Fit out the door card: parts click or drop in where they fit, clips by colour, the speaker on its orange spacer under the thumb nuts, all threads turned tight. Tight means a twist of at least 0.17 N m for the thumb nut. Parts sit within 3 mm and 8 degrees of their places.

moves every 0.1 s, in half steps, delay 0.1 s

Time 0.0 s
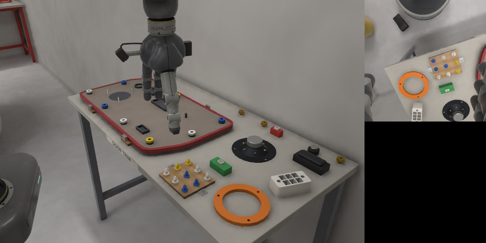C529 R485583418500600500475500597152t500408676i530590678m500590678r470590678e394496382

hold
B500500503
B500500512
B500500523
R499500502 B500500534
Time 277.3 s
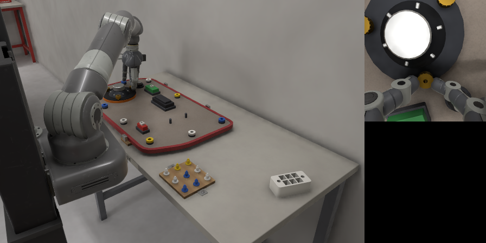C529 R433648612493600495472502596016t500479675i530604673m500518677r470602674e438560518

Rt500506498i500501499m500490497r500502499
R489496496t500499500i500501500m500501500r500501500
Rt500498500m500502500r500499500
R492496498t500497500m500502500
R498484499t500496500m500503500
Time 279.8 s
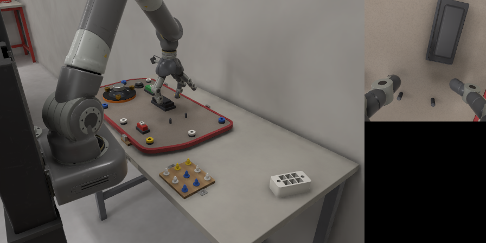C529 R481638550495600503573501569077t500449676i530621660m500549678r470625657e454512473

R557502431498536499500i500503497
R557502431498536499500
R558502430498536499500
R557500429498534499500i500503497
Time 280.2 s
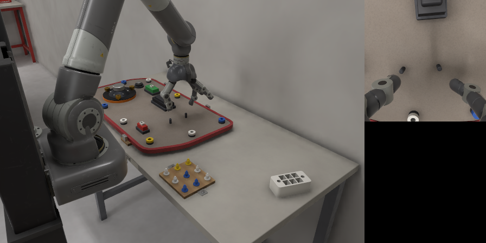C529 R494638535497600504589501545077t500449676i530620661m500549678r470625657e454509466

R556500430498536499500
R557502431498536499500i500503497
R557504431498536499500i500503497
R557502431499536497500i500503497
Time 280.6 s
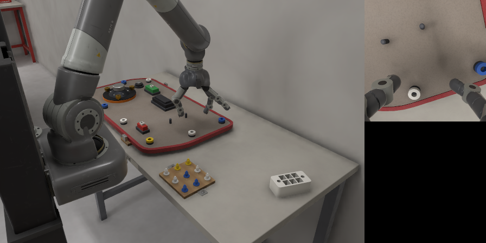C529 R507639519499600504598501519077t500449676i530619662m500549678r470625657e456507460

R556502430498534499500i500507494
R556500430498534499500
R557502431498536499500
R557502431498536499500i500503497
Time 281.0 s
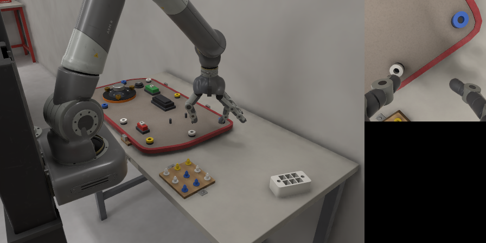C529 R520639503500600503600500491077t500449676i530622660m500549678r470625657e458506456

R557502431498536499500
R557502431498536499500
R556502430498536499500
R556502430498534499500
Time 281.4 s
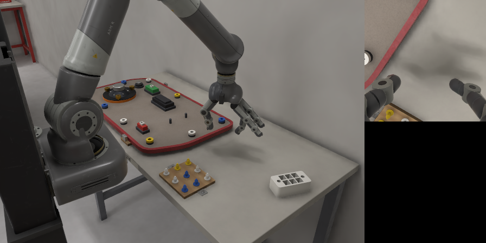C529 R532640488501600502593500463077t500449676i530624657m500549678r470625657e463507454

R557502431498534499500
R558502430498536499500
R557502431498536499500
R557502431498536499500
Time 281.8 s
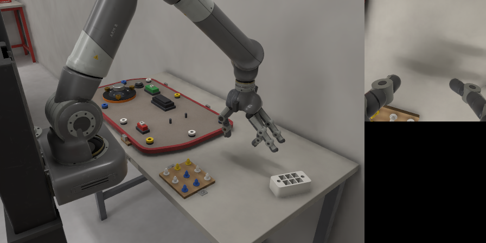C529 R545640472502600501579499439077t500449676i530625657m500549678r470625657e469510453

R557502431498536499500
R557502431498536499500
R558502430498534499500
R557504431497534501500
